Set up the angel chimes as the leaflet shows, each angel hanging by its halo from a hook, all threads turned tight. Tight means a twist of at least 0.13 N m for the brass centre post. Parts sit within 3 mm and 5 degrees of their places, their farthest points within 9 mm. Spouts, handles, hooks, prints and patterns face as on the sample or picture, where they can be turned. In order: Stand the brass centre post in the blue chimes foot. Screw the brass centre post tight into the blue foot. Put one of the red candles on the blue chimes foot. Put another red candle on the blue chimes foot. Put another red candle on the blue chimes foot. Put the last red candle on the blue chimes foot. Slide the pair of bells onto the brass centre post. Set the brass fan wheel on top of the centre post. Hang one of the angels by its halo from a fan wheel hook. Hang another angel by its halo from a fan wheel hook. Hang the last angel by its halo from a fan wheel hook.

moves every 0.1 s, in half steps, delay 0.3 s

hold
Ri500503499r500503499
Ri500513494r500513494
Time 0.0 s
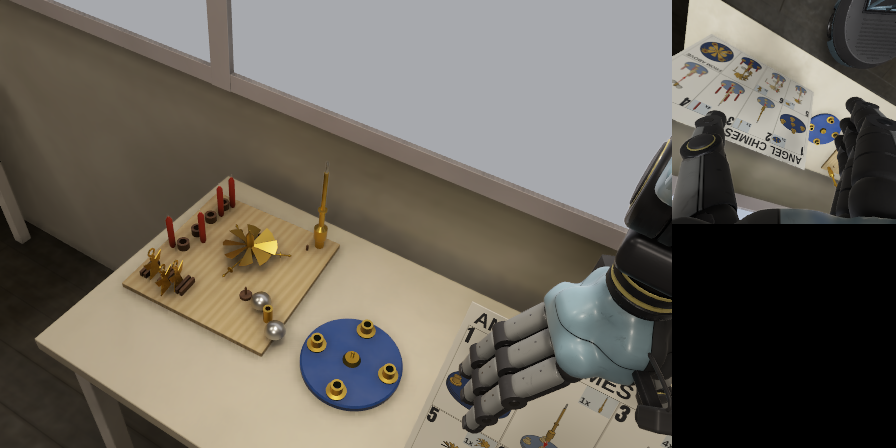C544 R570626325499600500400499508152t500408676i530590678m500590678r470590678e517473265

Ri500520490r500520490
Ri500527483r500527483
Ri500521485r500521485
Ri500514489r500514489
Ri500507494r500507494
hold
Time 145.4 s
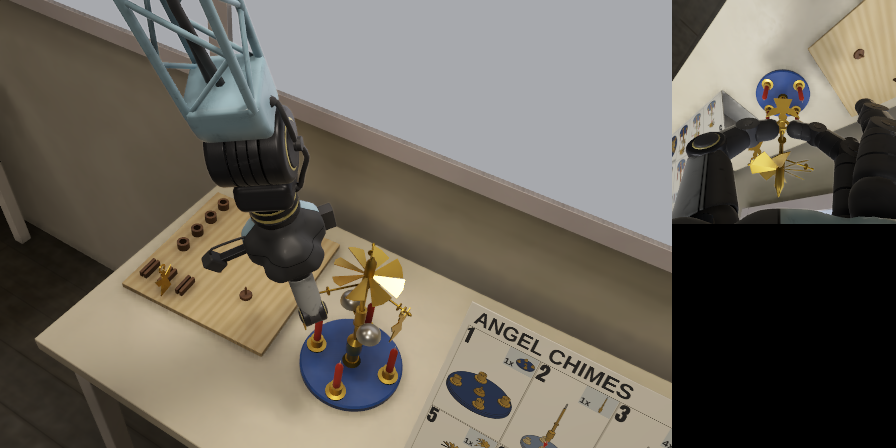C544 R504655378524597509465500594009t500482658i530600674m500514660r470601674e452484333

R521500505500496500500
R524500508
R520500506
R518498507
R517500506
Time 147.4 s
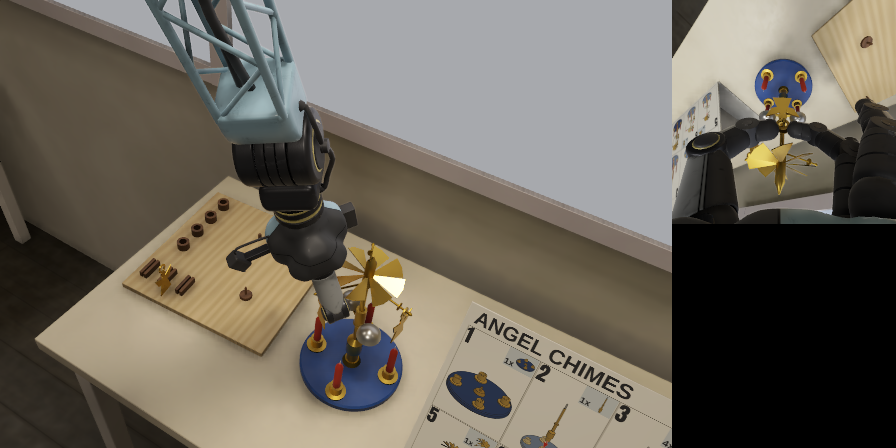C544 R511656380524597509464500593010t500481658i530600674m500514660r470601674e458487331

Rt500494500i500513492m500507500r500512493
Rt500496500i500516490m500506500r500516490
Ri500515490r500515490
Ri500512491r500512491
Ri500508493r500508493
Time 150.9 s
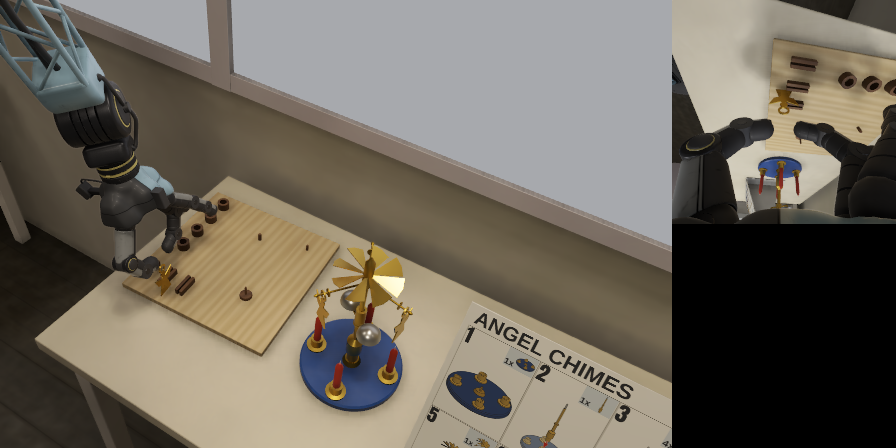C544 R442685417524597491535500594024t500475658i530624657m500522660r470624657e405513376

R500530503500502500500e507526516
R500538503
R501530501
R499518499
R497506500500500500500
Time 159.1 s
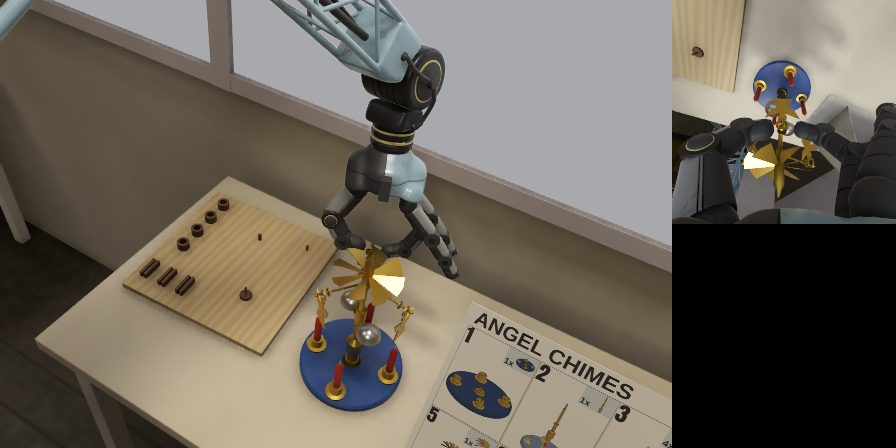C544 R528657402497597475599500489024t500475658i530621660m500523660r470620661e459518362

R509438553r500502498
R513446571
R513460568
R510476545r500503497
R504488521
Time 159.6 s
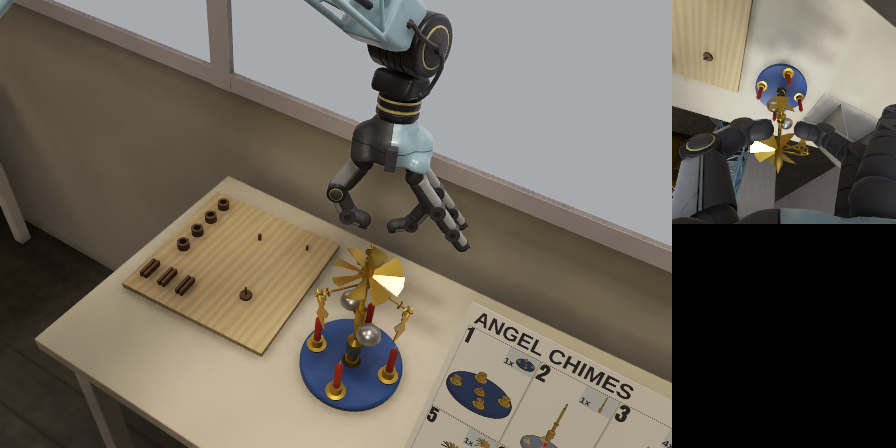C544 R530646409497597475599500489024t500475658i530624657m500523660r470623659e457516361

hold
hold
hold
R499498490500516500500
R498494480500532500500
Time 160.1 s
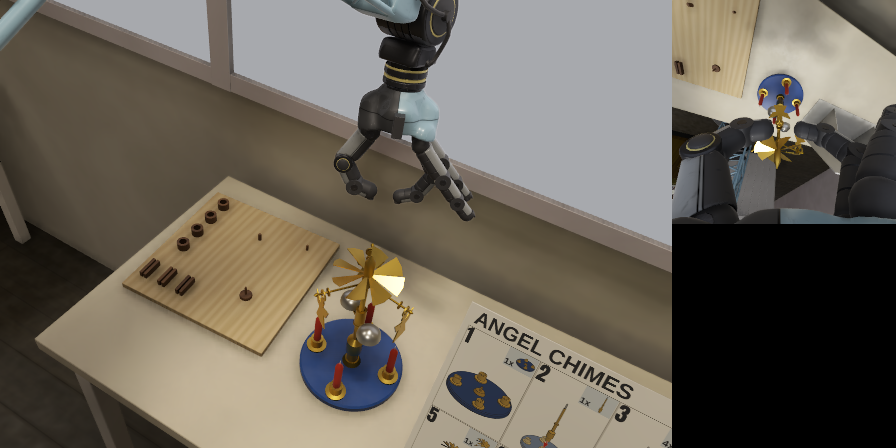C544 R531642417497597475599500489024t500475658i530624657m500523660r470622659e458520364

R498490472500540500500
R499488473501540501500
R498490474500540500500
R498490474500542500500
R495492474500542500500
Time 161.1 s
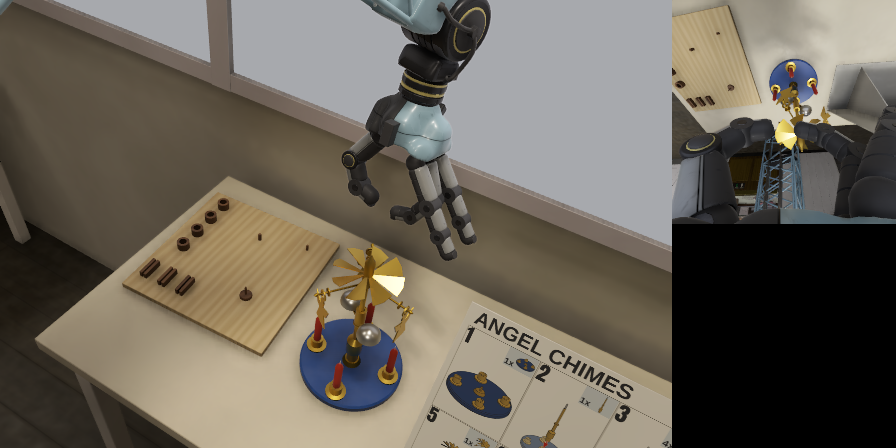C544 R530638407485597480578500437024t500475658i530624657m500523660r470622659e459515360

R501496472499540501500
R502496473499540501500
R505502470500540500500
R509504469500540500500
R511506468500540500500
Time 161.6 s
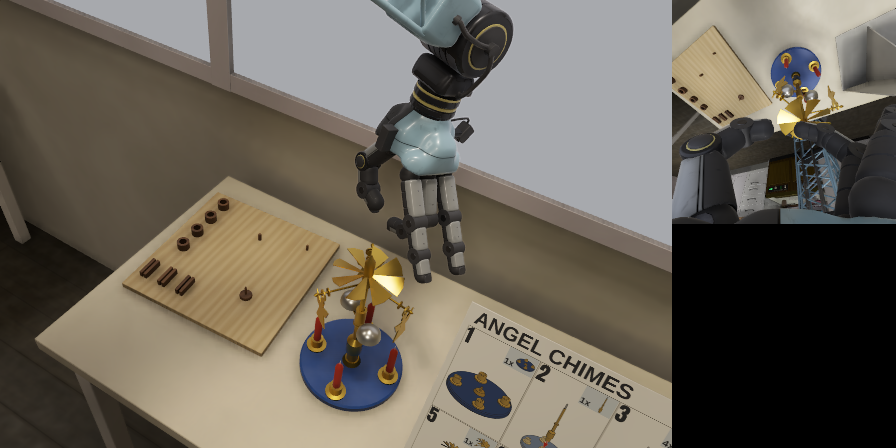C544 R529637400478597487551500414024t500475658i530624657m500523660r470622659e459511357

R512508469500542500500
R513510468500540500500
R516512468500540500500
R516512468500540500500
R516514468500542500500
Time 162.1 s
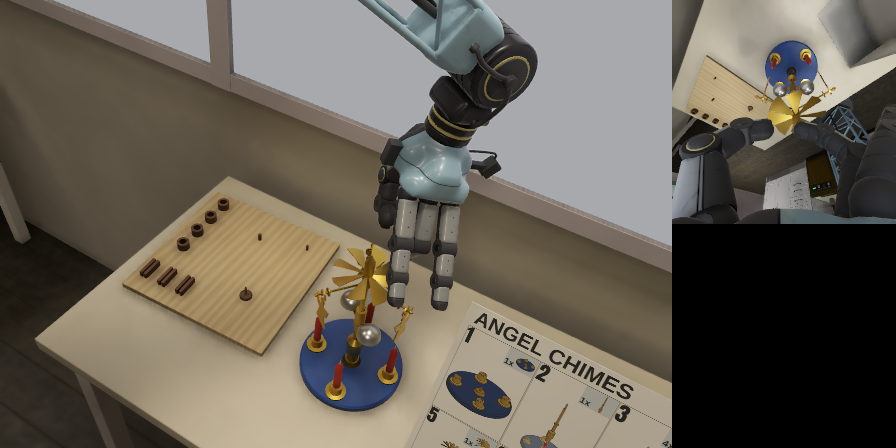C544 R532638393475597496517500402024t500475658i530624657m500523660r470622659e460508354

R513514468500540500500
R515516469500540500500
R515516469500540500500
R512518469500540500500
R508520470500540500500
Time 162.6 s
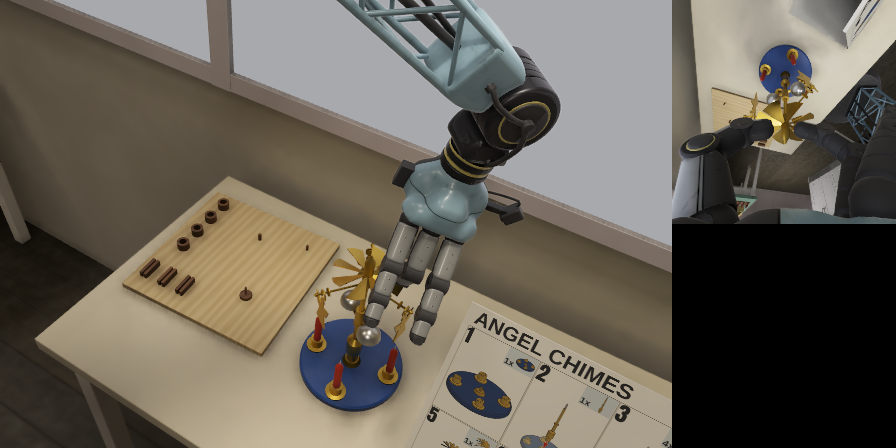C544 R536642385475597504482500402024t500475658i530624657m500523660r470622659e463508351

R506522472500540500500
R503526475500540500500
R500526477500536500500
R497518486500524500500
hold
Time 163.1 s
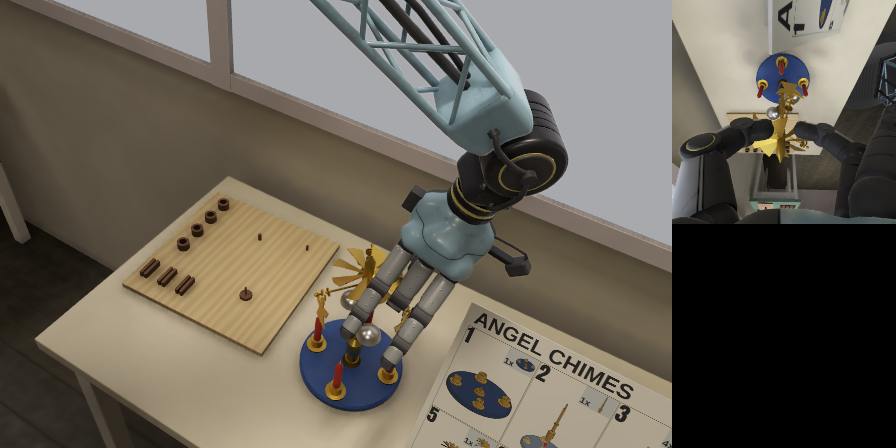C544 R538647378478597513449500414024t500475658i530624657m500523660r470622659e465507349

hold
hold
hold
R501512499
R503522500501498499500
R503528500
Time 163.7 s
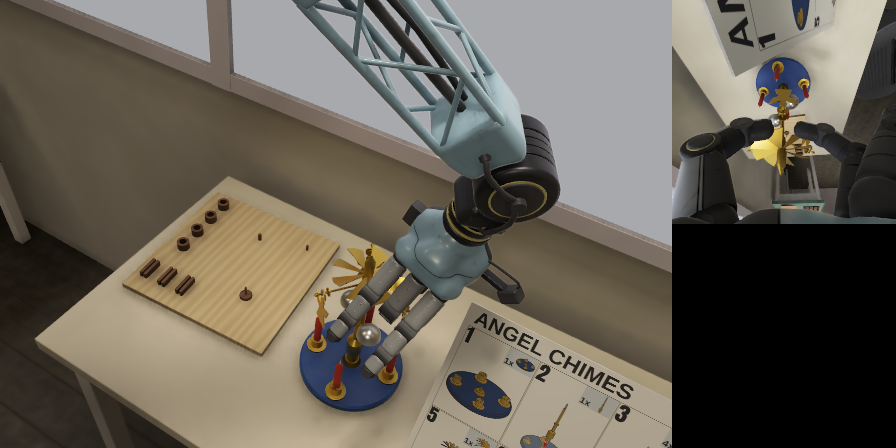C544 R538650376480597516437500422024t500475658i530624657m500523660r470622659e465507349

R501522499500498500500
R500520497
R500516500
R500510500
hold
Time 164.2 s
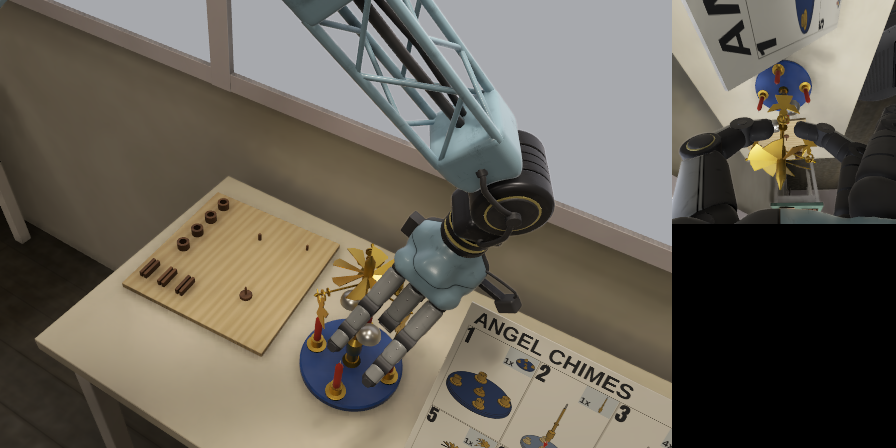C544 R539655375480597516438500421024t500475658i530624657m500523660r470622659e467510349

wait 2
Rt500502500m500498500r500502498
Rt500505500m500495500
Rm500495500
Rt500504500m500495500r500503497
R500500500t500503500m500495500
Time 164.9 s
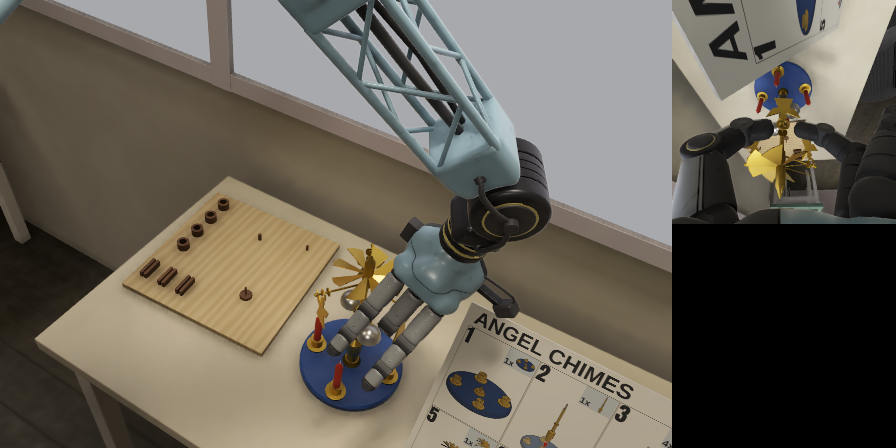C544 R539657375480597516438500421024t500476658i530624657m500522660r470622659e468511350

Rt500503500m500495500
Rt500503500m500495500
Rt500504500m500498500
Rt500500499m500497498r500503497
Rt500502498i500496504m500495497r500499500
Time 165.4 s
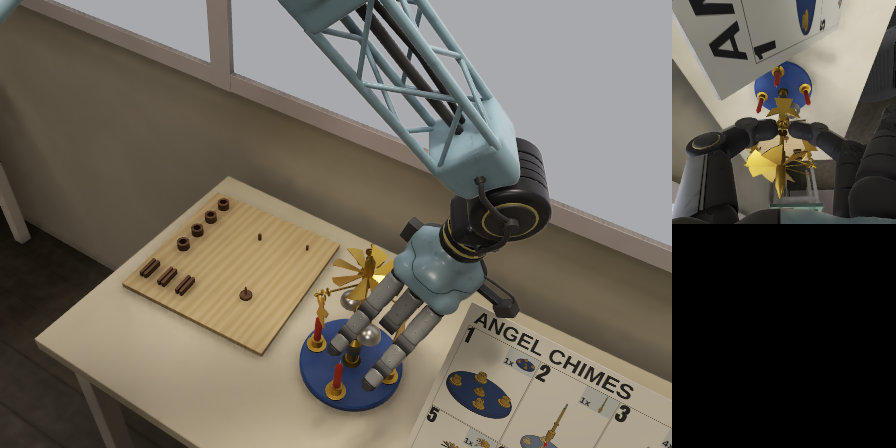C544 R539657375480597516438500421011t500481658i530624657m500515660r470621660e468511350

Rt500501498i500492507r500496503
R499498501t500503498i500491507m500494497r500495504
Ri500492506r500497502
R496498501499500499500i500494504r500499501
R496500501i500492505
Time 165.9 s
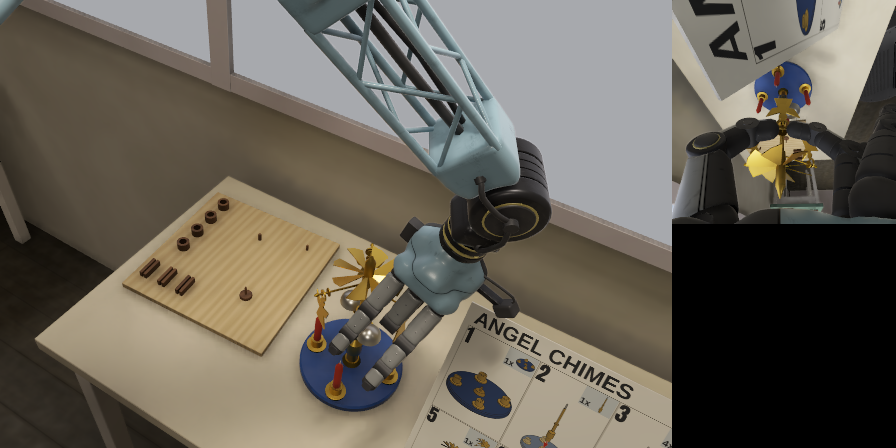C544 R539657375480597516438500421009t500481658i530621660m500514660r470616664e468511350

Ri500492505r500501499
Ri500492505
Ri500493504
hold
hold
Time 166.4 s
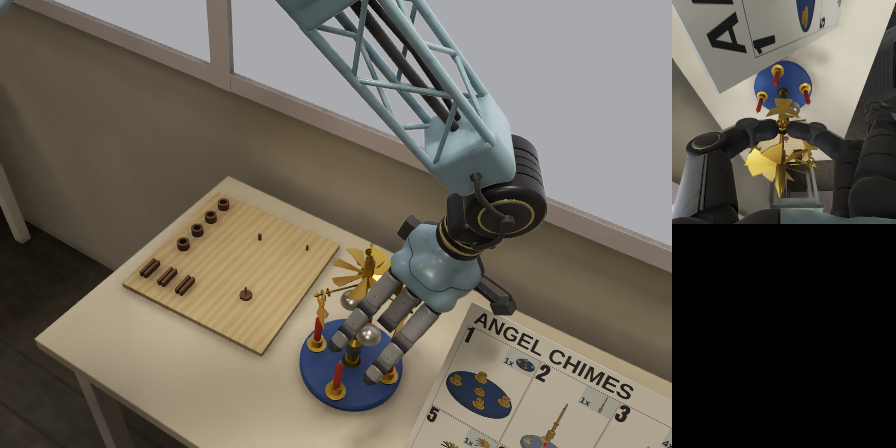C544 R538656376480597515438500421009t500481658i530608669m500513660r470611668e467511350

Rt500502499i500499500m500497499r500502498
Rt500499500i500502499m500499500r500501500
Rm500501500
hold
Rt500499500m500502500
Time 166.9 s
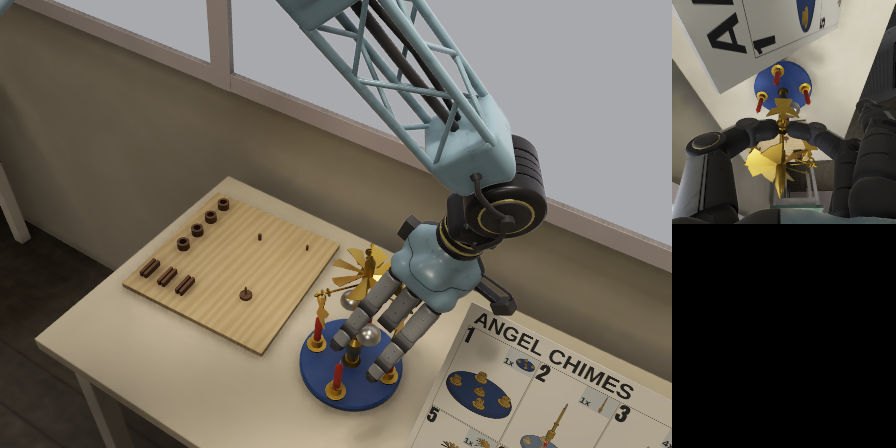C544 R538656376480597515438500421009t500481658i530601673m500513660r470605672e467511350

Rt500498500m500502500
Rt500495500i500501499m500505500r500502499
Rt500494500i500511493m500508500r500509494
Rt500496500i500515490r500512491
Rt500499500i500515490m500504500r500508494
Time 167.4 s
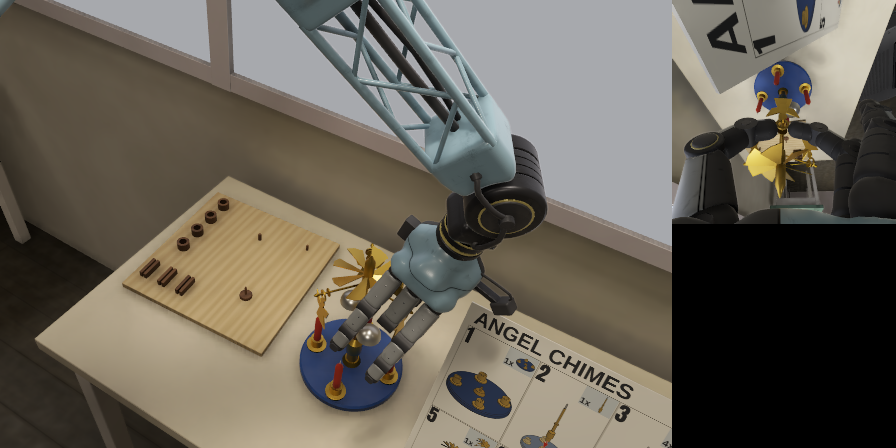C544 R538656376480597515438500421013t500479658i530604672m500516661r470607671e467511350

Ri500510492r500505496
Ri500506495r500505496
R500488500i500504496r500505495
R503466497r500505495
R512442489r500505496
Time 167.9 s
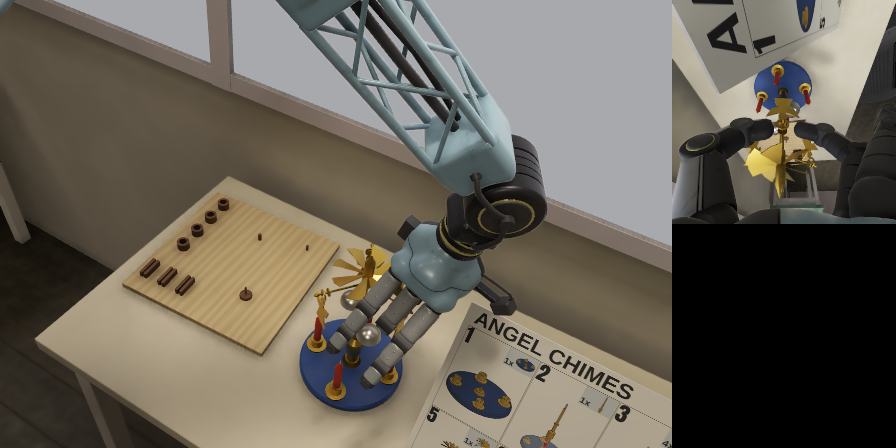C544 R538656376480597515438500421024t500475658i530621660m500523661r470618663e467511350

R526428478r500503497
R537422470r500503497
R546424464r500505496
R542434465r500503497
R534448472
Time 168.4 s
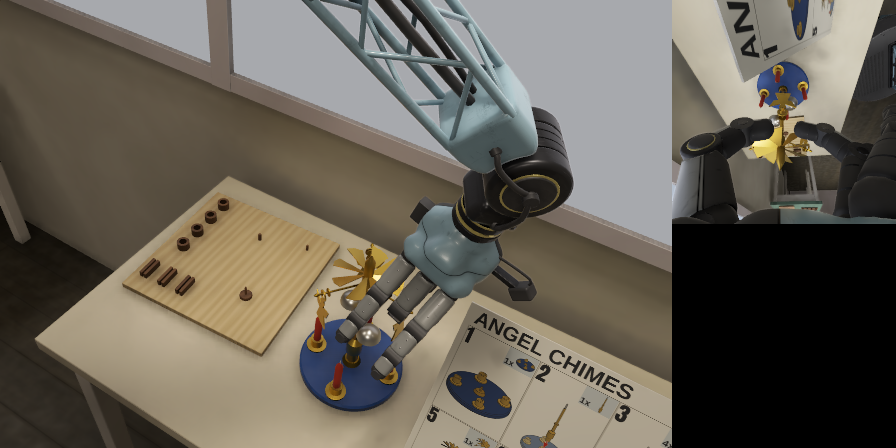C544 R542645373481597516438500421024t500475658i530624657m500523661r470619662e465506348

R522468485r500505496
R510484493
Rr500507494
hold
hold
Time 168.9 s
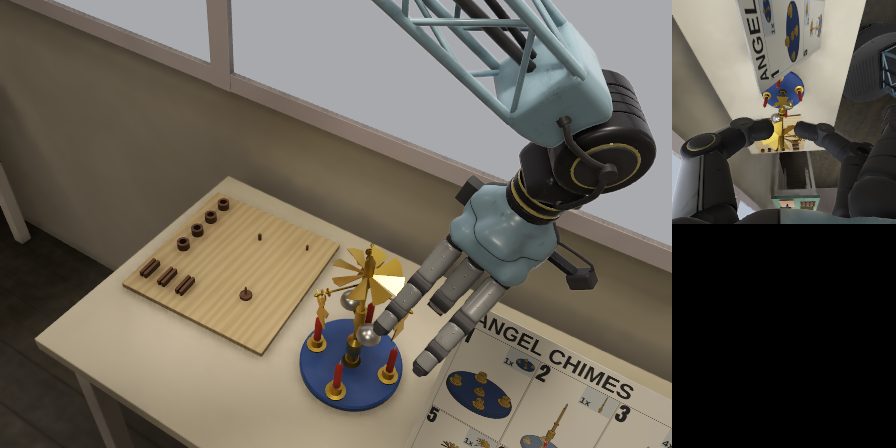C544 R550631367480597515439500421024t500475658i530624657m500523661r470619662e467501342

hold
hold
hold
hold
hold
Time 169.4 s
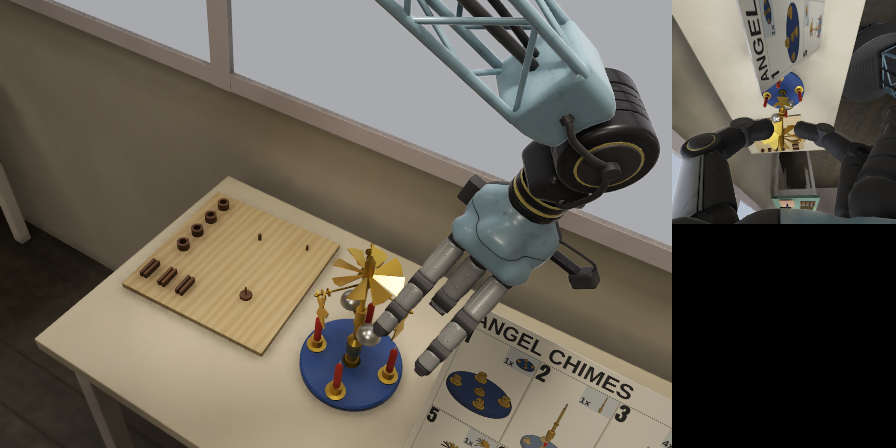C544 R550631366480597515439500421024t500475658i530624657m500523661r470625657e467501342

hold
hold
hold
hold
hold
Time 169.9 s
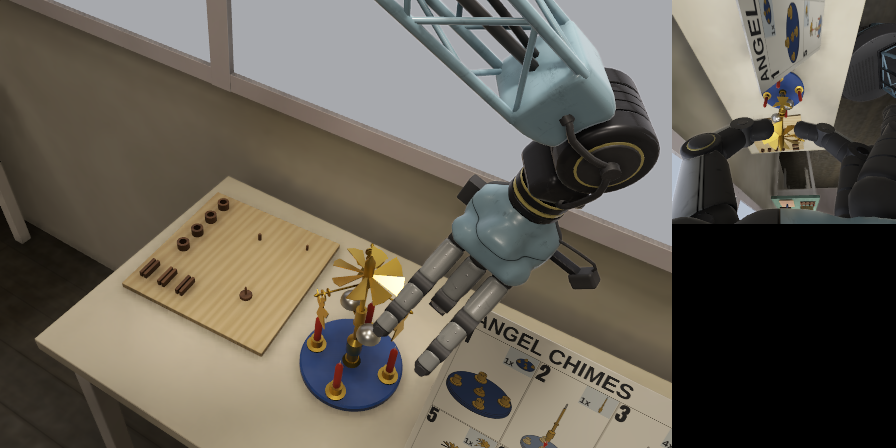C544 R550631366480597515439500421024t500475658i530624657m500523661r470625657e467501342

done
